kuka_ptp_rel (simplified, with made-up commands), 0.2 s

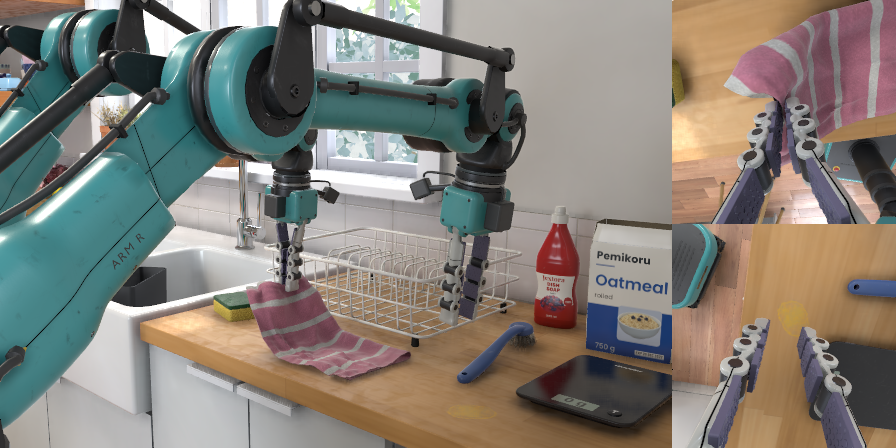R joints -25 56 95 8 89 -84, 674 159 1069, -5 14 -99, 95 31 0, 30. L joints 32 46 109 -4 89 -12, 592 547 1028, -2 6 -100, 34 -94 -7, 5. Torso joints 204. Camera 88 -651 1350, 44 88 -17, 90 -45 0

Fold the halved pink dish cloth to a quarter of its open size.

L: PTP_REL {A1 -4.40, A2 -1.98, A3 -0.17, A4 -3.54, A5 -0.06, A6 4.44}
L: GRIP(3.6)
